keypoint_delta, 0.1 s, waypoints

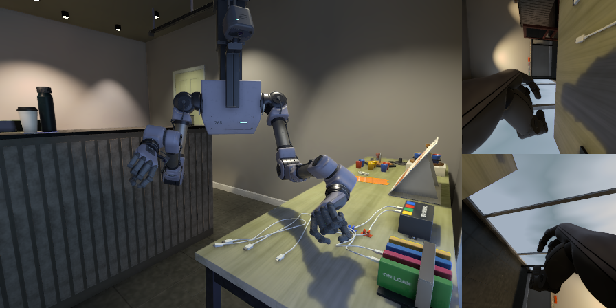R -289 209 669, -44 73 -52, 61 -18 -77, 16, tips 15 25 108, 23 68 109, 5 44 74, -11 40 66, -27 38 59. L 267 320 546, 13 64 -76, 94 16 29, 12, tips 15 -28 108, 23 -66 109, 5 -43 74, -11 -40 66, -27 -38 60. Base. Camera 1239, 0 16 99, 100 0 0

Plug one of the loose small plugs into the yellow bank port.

R500500500503499497498501504t500500500i500500500m500499500r500500500l500500500 L496503516471499492460496502t500500500i500499500m500500500r500499500l500500500 B500501499
